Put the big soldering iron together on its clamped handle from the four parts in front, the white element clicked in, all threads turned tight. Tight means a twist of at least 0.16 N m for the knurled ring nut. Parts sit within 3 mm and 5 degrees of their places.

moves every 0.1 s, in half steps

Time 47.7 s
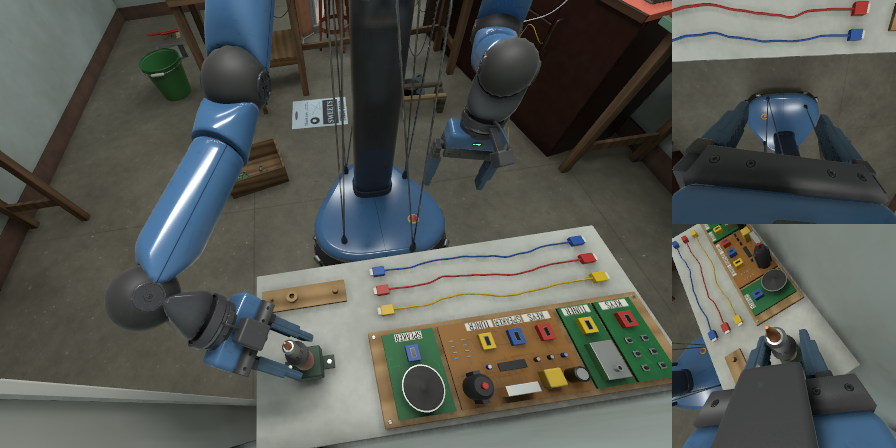C558 R480622268569570485478500402043e459565355 L552624350490599492401491509094e581591427

R501498504501482502500
R501500504500496500500
hold
hold
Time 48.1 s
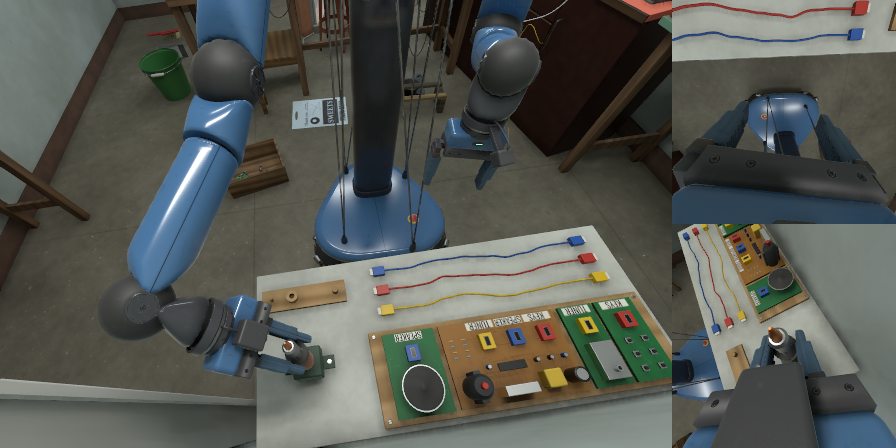C558 R480622269570571488482500402033e458561351 L552624350490599492401491509094e581591427

hold
R499502498500512500500
R499502496501534502500
R498502494501554502490
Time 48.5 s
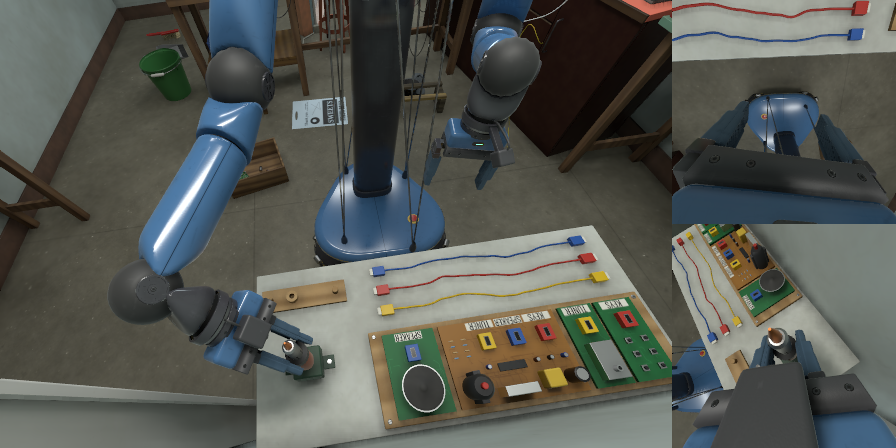C558 R480622268566571476466500406032e460567357 L552624350490599492401491509094e581591427

R498502494500570500500
R496502495500580500500
R496502495500586500500
R494502496500588500500
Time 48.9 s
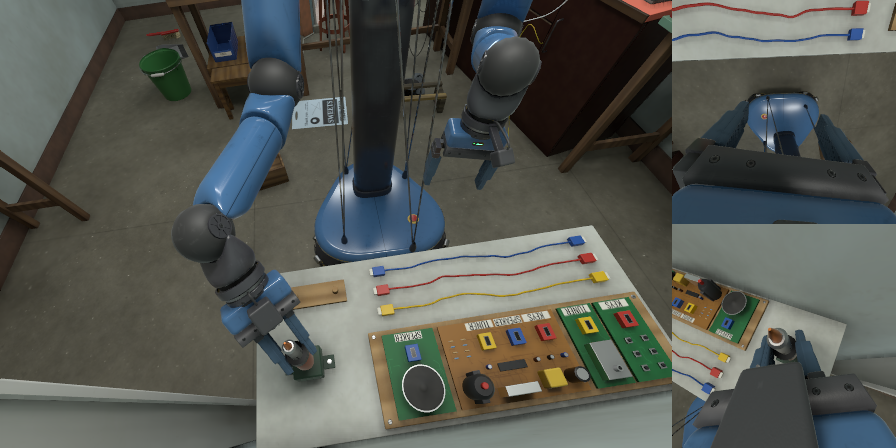C558 R479622267540571442417500444032e468582378 L552624350490599492401491509094e581591427

R495502498500584500500
R496502500500578500500
R494502500500574500500
R494504502500572500500
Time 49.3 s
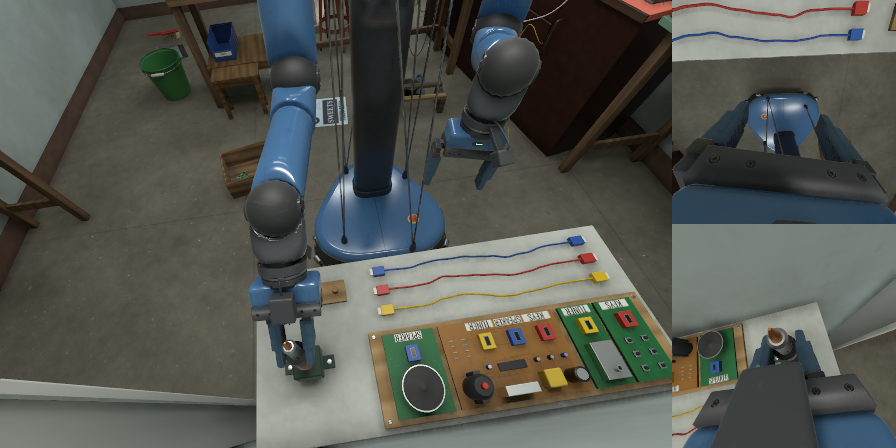C558 R478622267500571430400500500032e475586388 L552624350490599492401491509094e581591427

R494502502500572500500
R495502504500574500500
R495502504500580500500
R496502506500584500500
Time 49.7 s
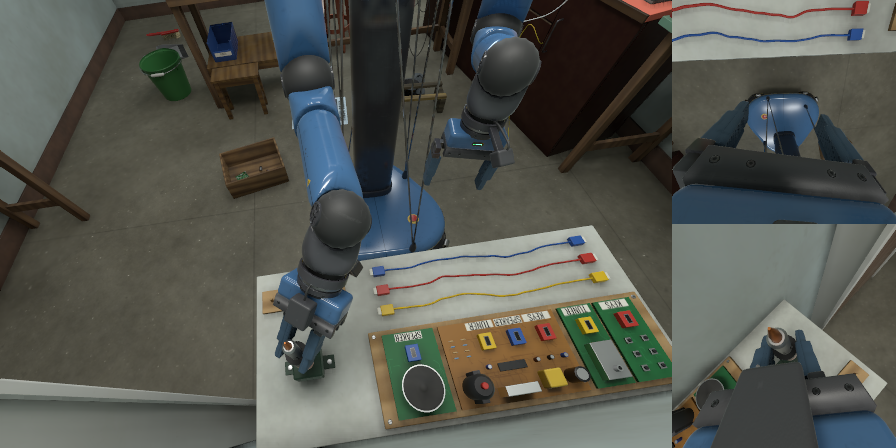C558 R477622267460571442417500556032e482584381 L552624350490599492401491509094e581591427

R496504506500584500500
R498504505502584499500
R498502507500576500500
R500502504500562500500
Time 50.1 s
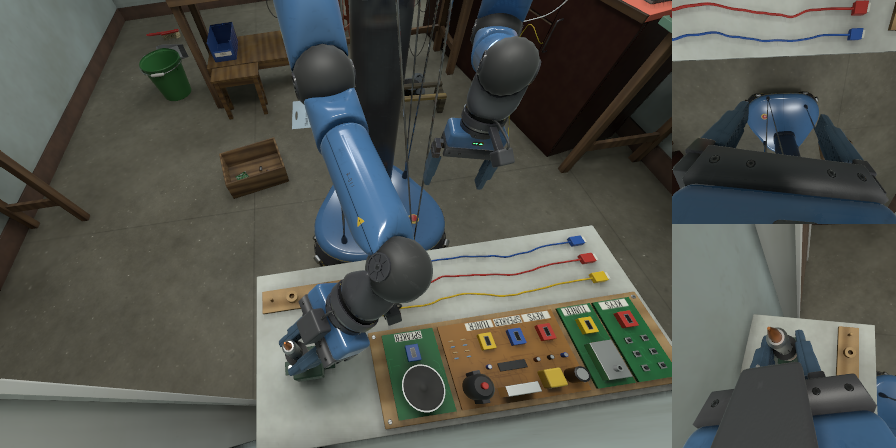C558 R476622268434571474464500593032e491570361 L552624350490599491401491509094e581591427

R501502504500544500500
R503502503500520500500
R503502501
hold
hold
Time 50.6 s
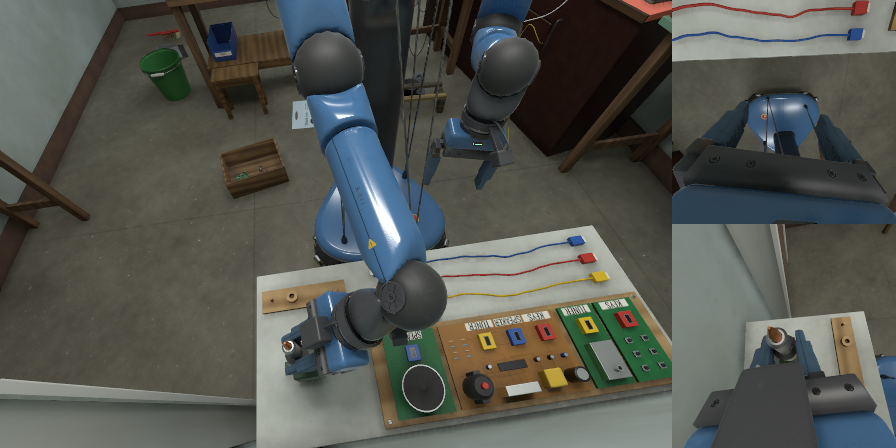C558 R476622269431570484477500597032e494561352 L552624350490599492401491509094e581591427

R503502501500500500511
hold
hold
hold
hold
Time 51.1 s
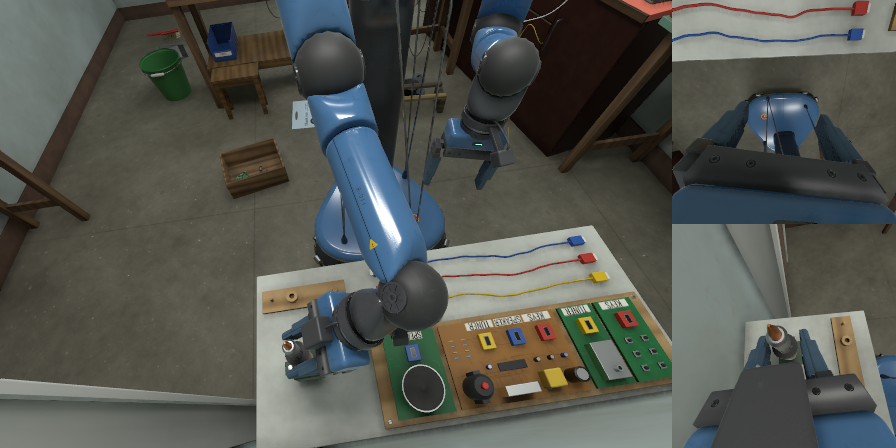C558 R476622269431570484477500597043e494561352 L552624350490599492401491509094e581591427

hold
R500500500499490498500
R501500497499468498500
R500502496500446500500
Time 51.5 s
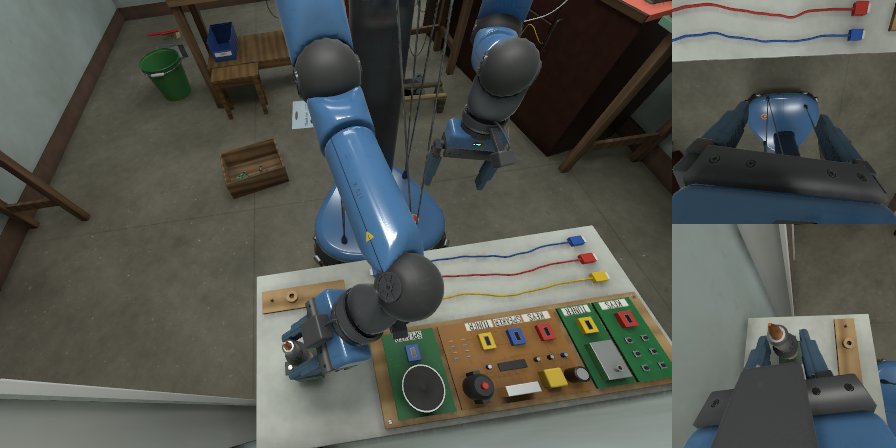C558 R476622268434571476466500594043e493567358 L552624350490599492401491509094e581591427

R500500496500430500500
R501498497500420500500
R503498497498416501500
R505498496498416501500
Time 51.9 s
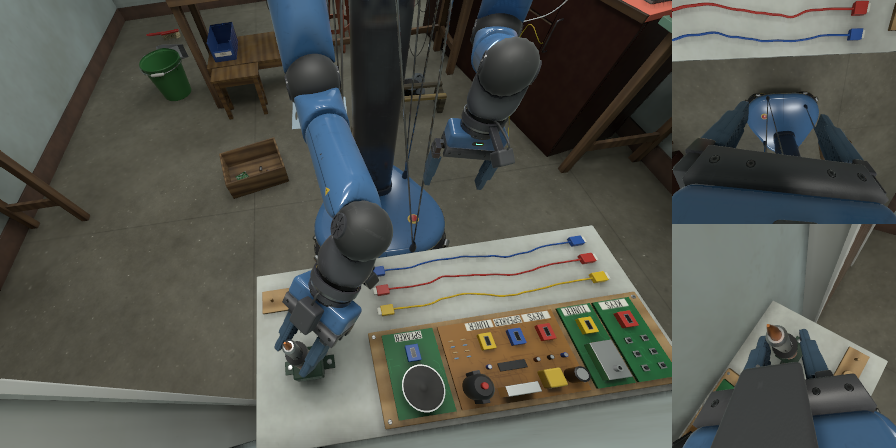C558 R477622267458571443420501560043e484582379 L552624350490599492401491509094e581591427

R505498496501418502500
R505500496501422502500
R506500498500426500500
R506500500500426500500
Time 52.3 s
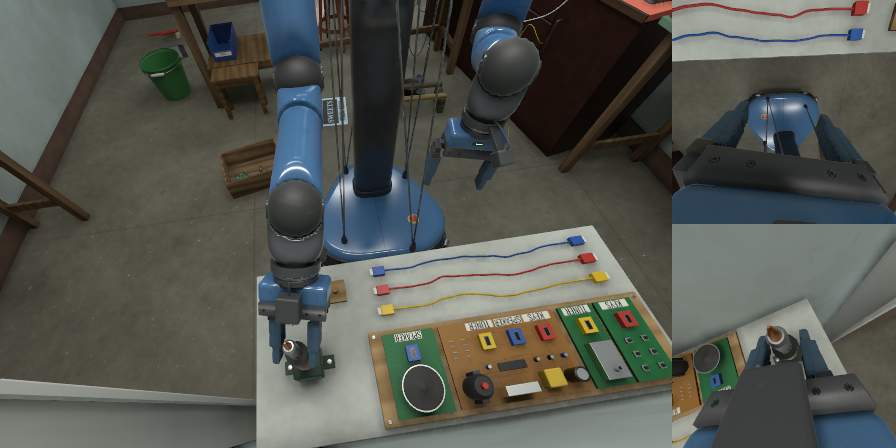C558 R478622267497571430400500504043e476586388 L552624350490599492401491509094e581591427

R506500500500426500500
R507500502500424500500
R507498502500418500500
R508500503499412498500
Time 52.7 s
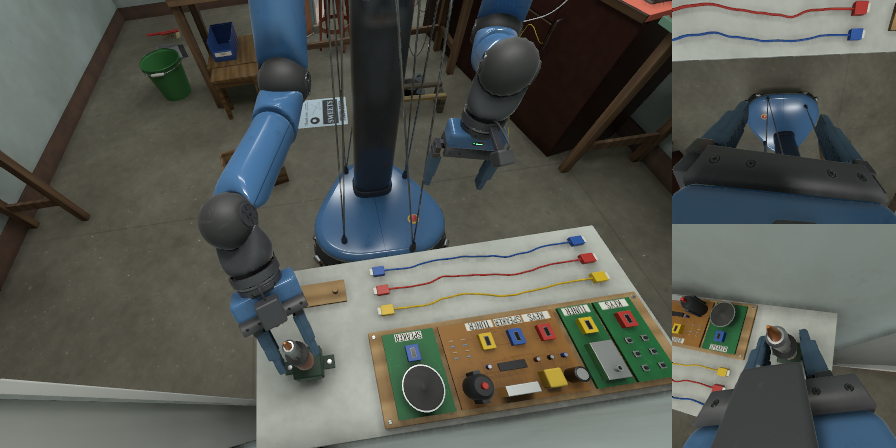C558 R479622267537571440415500447043e469584381 L552624350490599491401491509094e581591427

R508500503499412498500
R506498504500416500500
R504498505498424501500
R502498506498436501500
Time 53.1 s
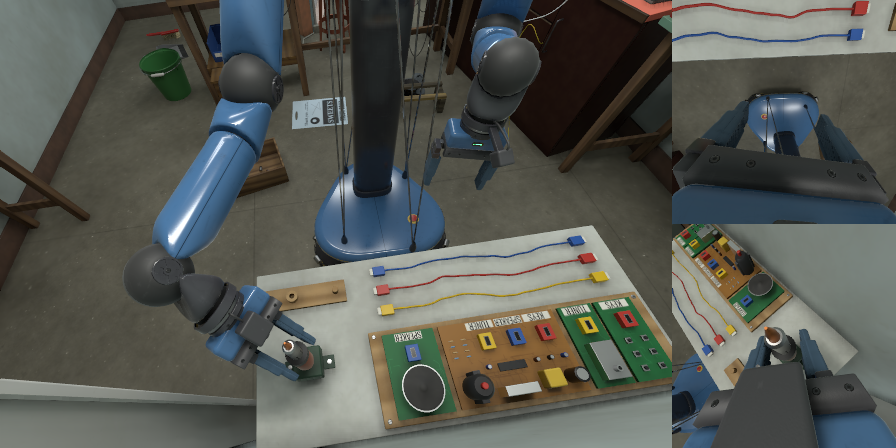C558 R480622268566571474463500407043e461570360 L552624350490599492401491509094e581591427

R502498506501456502483
R501498504501480502500
R501500504
hold
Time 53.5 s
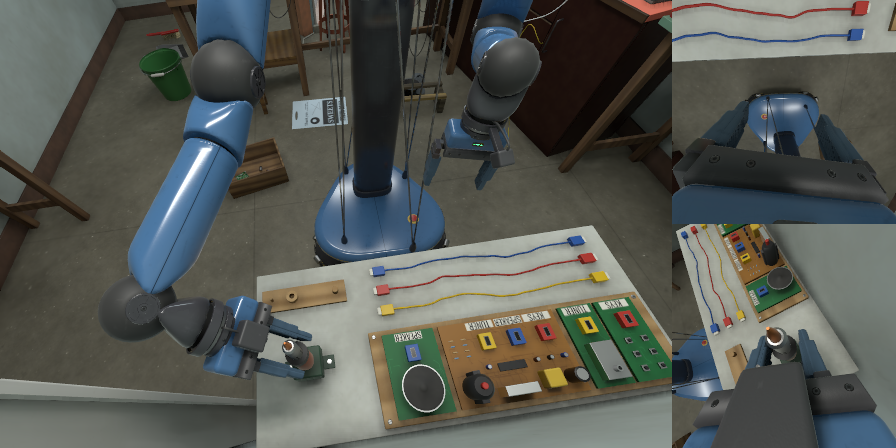C558 R480622269569571487482500402034e458561351 L552624350490599492401491509094e581591427

R500500500500500500500
hold
R499500498500510500500
R499500496500532500500
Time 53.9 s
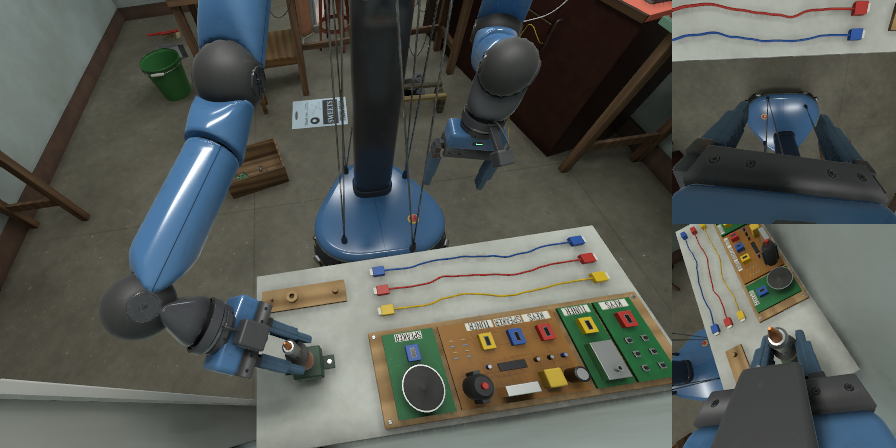C558 R480622269569571486480500402033e459563353 L552624350490599492401491509094e581591427

R499502496500552500490
R498502494500568500500
R496502495500580500500
R496502495500586500500
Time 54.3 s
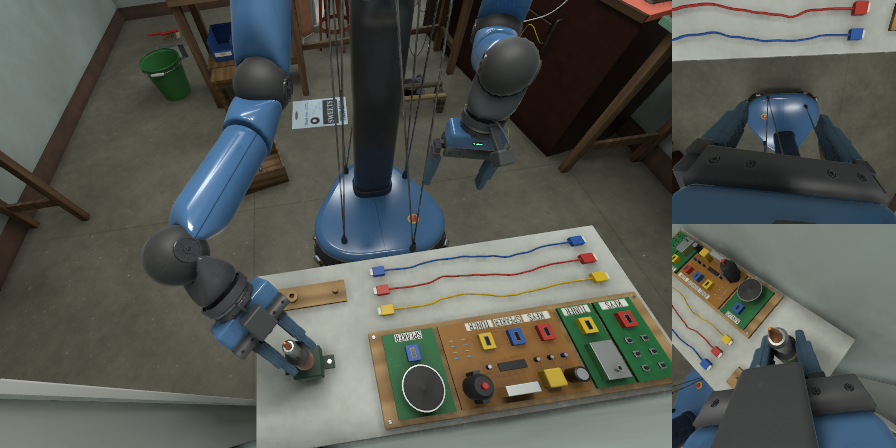C558 R480622268554571455436500423033e465579372 L552624350490599492401491509094e581591427

R494502496500588500500
R495500498500584500500
R495502498500578500500
R494502500500574500500
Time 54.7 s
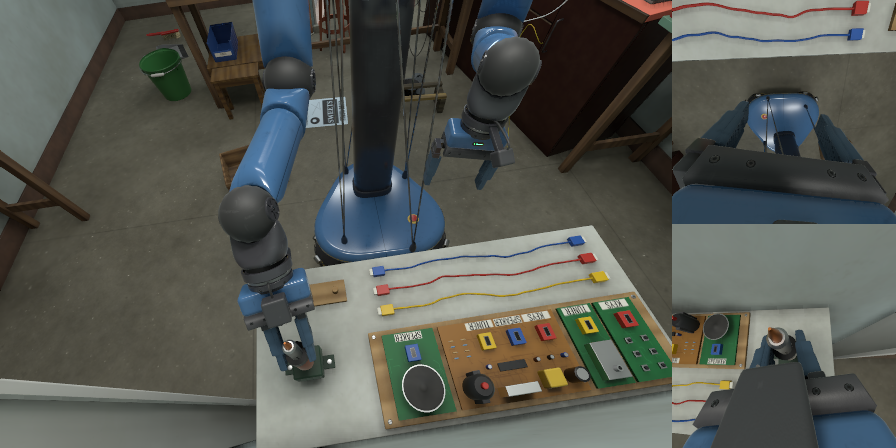C558 R479622267515571432403500478032e473586386 L552624350490599492401491509094e581591427

R494502502500572500500
R494502502500572500500
R494502502500576500500
R495502504498580501500
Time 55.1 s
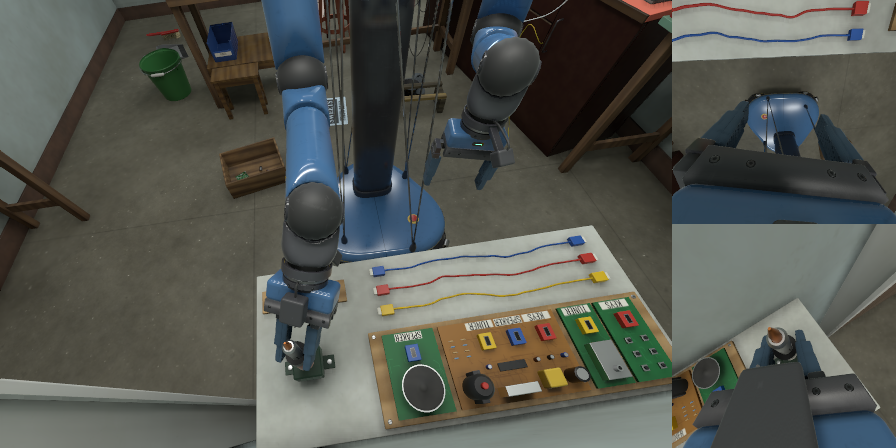C558 R477622267476571434406500534032e480585384 L552624350490599492401491509094e581591427

R495502504498584501500
R496502506500584500500
R498502505500582500500
R498502505500576500500
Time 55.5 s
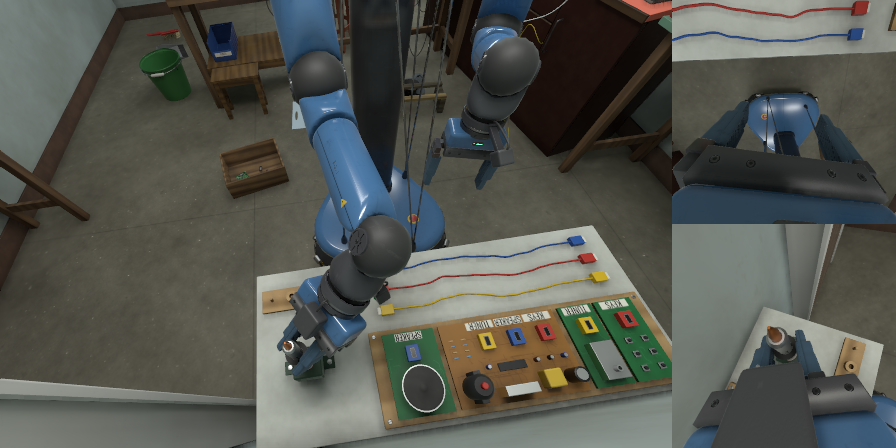C558 R476622268441571461445500584032e489575367 L552624350490599491401491509094e581591427

R500502504500564500500
R501500504500546500500
R501500504500522500500
R503500501
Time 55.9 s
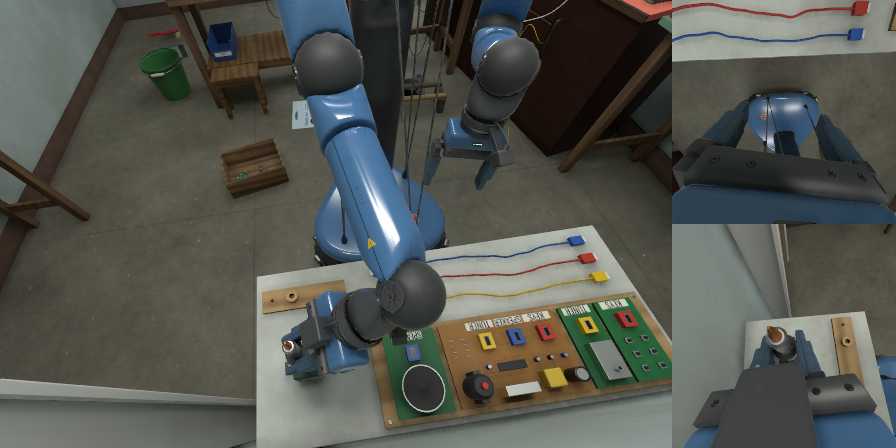C558 R476622269431571484477500597032e494562353 L552624350490599492401491509094e581591427

hold
hold
R503500501500500500510
hold
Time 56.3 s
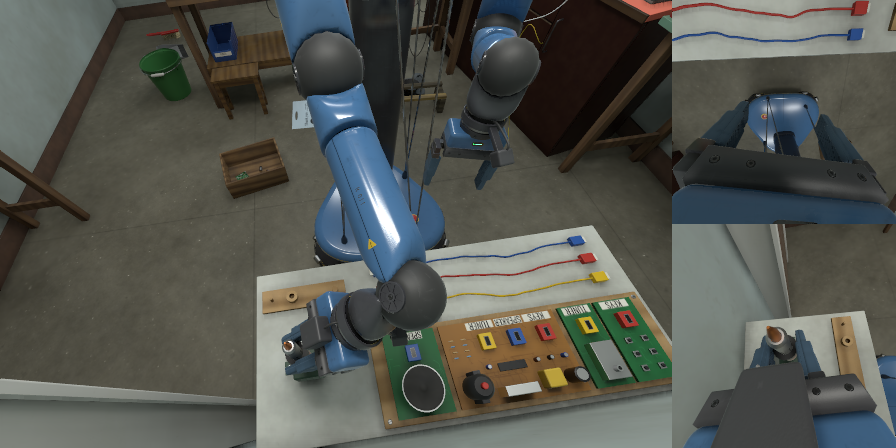C558 R476622269431571484477500597032e494562353 L552624350490599492401491509094e581591427

hold
hold
hold
hold
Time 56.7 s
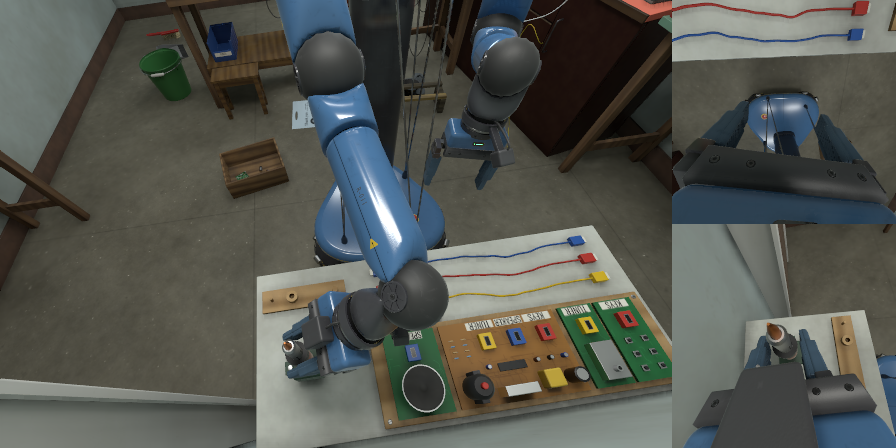C558 R476622269431571484477500597042e494562353 L552624350490599492401491509094e581591427

R500500500502492499500
R499502498502472499500
R499502496500452500500
R500500496500434500500
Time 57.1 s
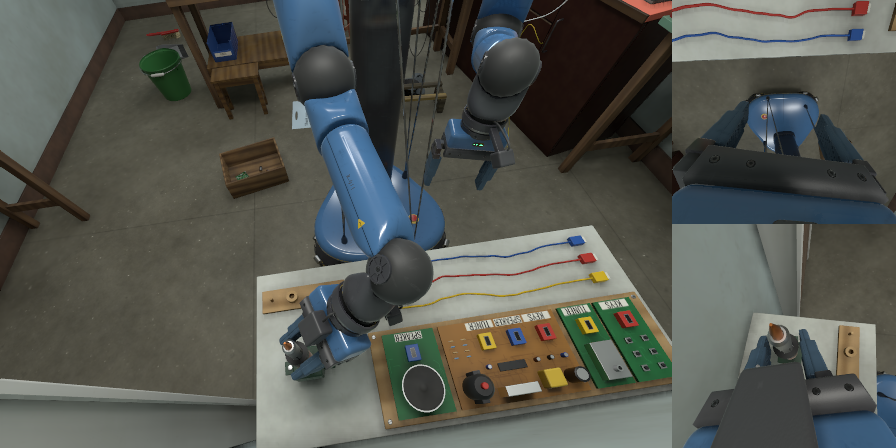C558 R476623268438571467452500588042e491571361 L552624350490599492401491509094e581591427

R503498497500422500500
R503498497498416501500
R503498497498416501500
R505500496500418500500
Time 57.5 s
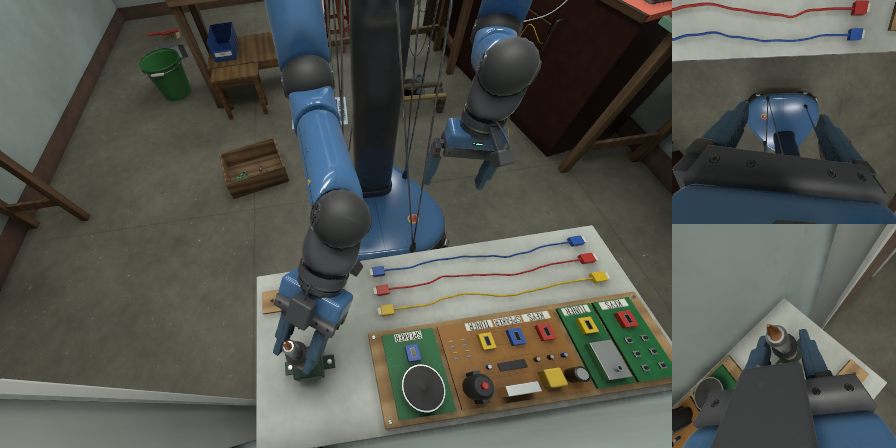C558 R477622267470571436409500542042e482584382 L552624350490599492401491509094e581591427

R505500496500422500500
R506500498500424500500
R506500500500426500500
R506500500500426500500
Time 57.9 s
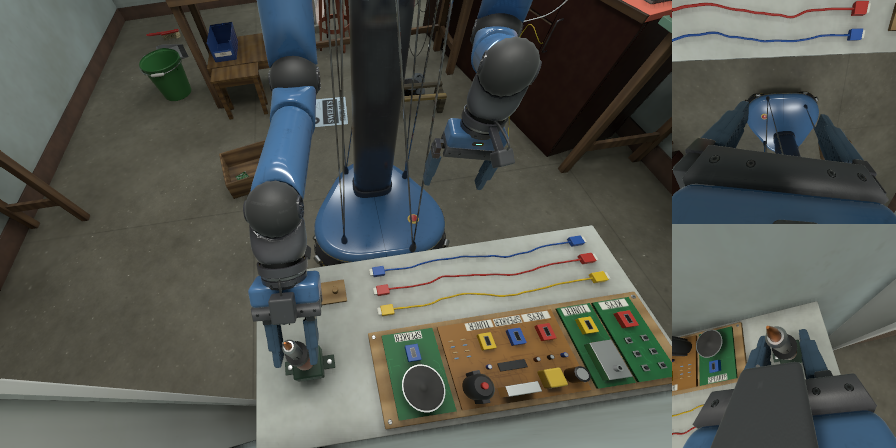C558 R478623267510571431401500486042e475586388 L552624350490599492401491509094e581591427

R507500502500424500500
R507498502500418500500
R508500503500412500500
R508500503499412498500
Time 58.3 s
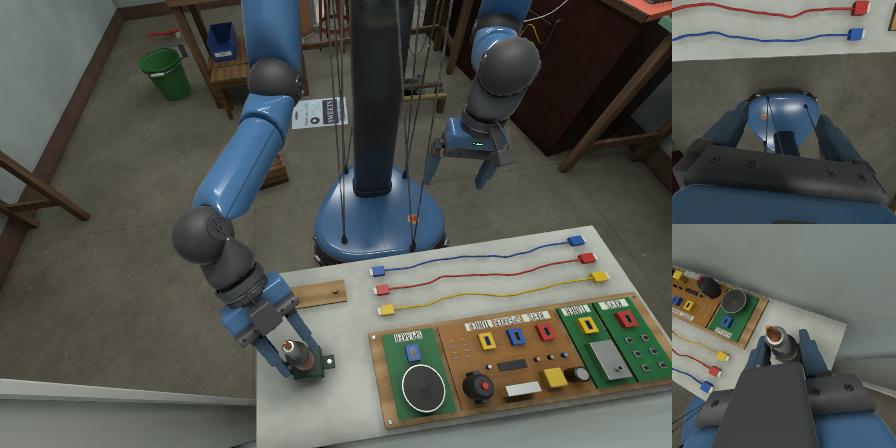C558 R479623267549571450429500430042e467582377 L552624350490599492401491509094e581591427

R506498504499416498500
R504498505500422500500
R502498506500434500500
R502498506500452500484
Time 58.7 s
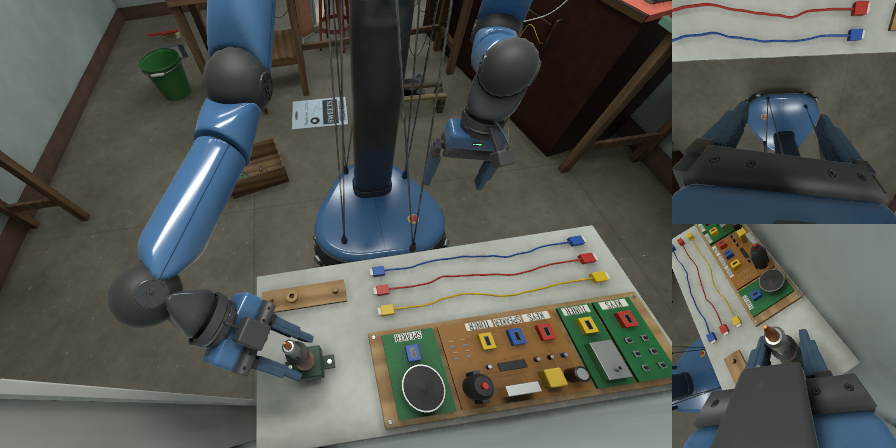C558 R480622268569570483476500403042e459566356 L552624350490599492401491509094e581591427

R502498506501474502500
hold
hold
hold
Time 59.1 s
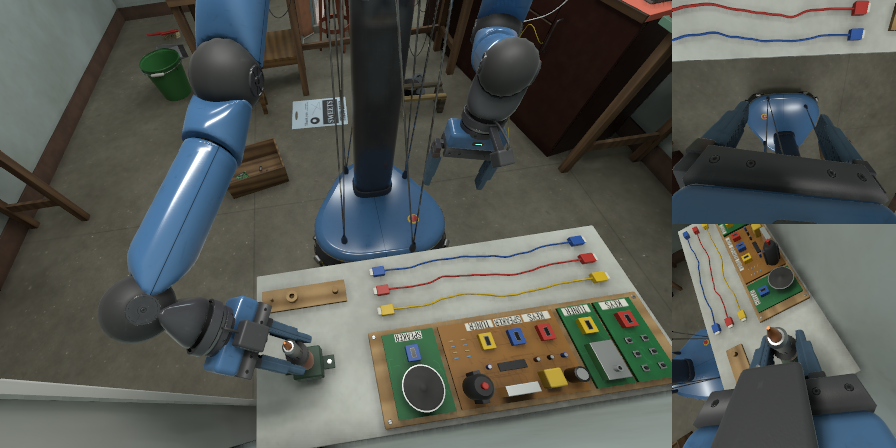C558 R480622269570571488483501402033e458560351 L552624350490599492401491509094e581591427

hold
R499500498498508501500
R499500496498528501490
R499502496498548501500
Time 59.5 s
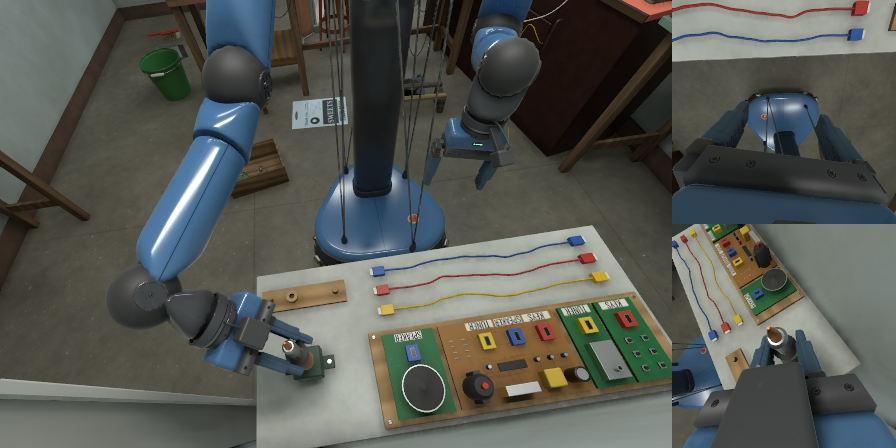C558 R480622268567571478469501405033e459565355 L552624350490599492401491509094e581591427

R498502494498566501500
R498502494498578501500
R496502495500584500500
R494502496500586500500
